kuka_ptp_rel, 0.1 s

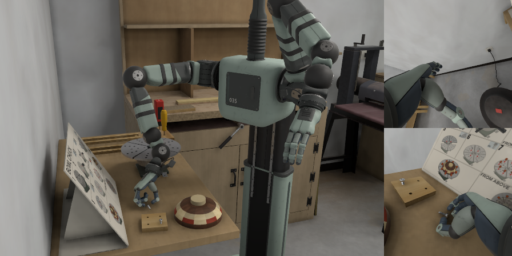R joints 96 27 21 111 -13 49 -10, 474 -137 5, 16 48 -86, 94 -33 -1, 12, tips 15 22 90, 14 57 91, 5 36 63, -8 34 56. L joints 159 -13 -51 132 -41 -3 -12, 416 351 319, -1 1 -100, -98 -18 0, 81, tips 13 31 88, 18 -110 90, 4 -111 90, -11 -111 88. Torso joints 819. Base. Camera 1191 690 654, -71 -63 -32, -66 75 1

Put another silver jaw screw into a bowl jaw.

R: PTP_REL {A1 -0.34, A2 -0.18, A3 0.07, A4 -0.36, A5 -0.07, A6 -0.01, A7 0.05}
R: GRIP(12.1)
